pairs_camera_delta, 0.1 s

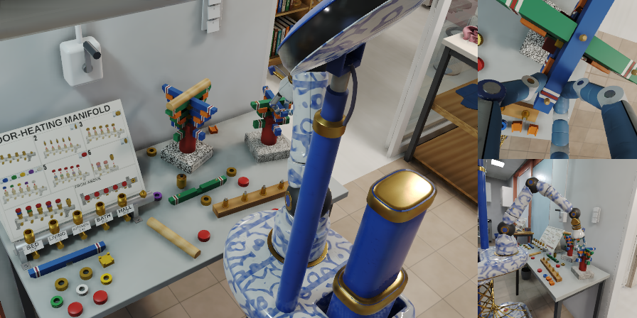R 147 -160 1783, -20 55 81, 93 -17 34, 10, tips 0 -20 145, 5 8 142, -5 8 143. Base. Camera 1964, 9 -76 -64

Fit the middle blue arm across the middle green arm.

position x=+0 y=+0 z=+0 rotation rx=-0.2 ry=-0.4 rz=+0.8 grip=+16 thumb thumb_x=+0 thumb_y=+32 thumb_z=-21 index index_x=-27 index_y=-20 index_z=-28 middle middle_x=+27 middle_y=-21 middle_z=-29
